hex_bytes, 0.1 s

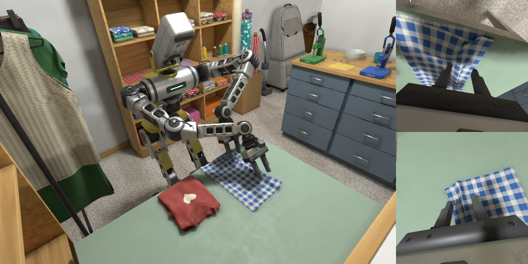R 234 696 673, 37 79 -49, -79 0 -61, 44. L 127 696 808, 23 93 -30, 79 0 61, 45. Base. Camera 1523, -4 57 82, 100 7 0

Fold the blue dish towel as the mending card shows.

80380183C80080080099E7E97FF8408008008009D5800800800
